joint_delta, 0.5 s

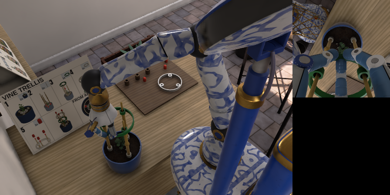R joints -7 19 56 101 -16 70 66, 308 331 281, -2 -1 -100, 100 3 -2, 6, tips 0 -14 147, 11 5 147, -5 3 145. Torso joints 591. Base. Camera -258 543 1101, 56 -38 -74, -60 -80 -5

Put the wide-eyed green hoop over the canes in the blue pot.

R522503514519498472502499t500503499i490502497m517492488 B500500500
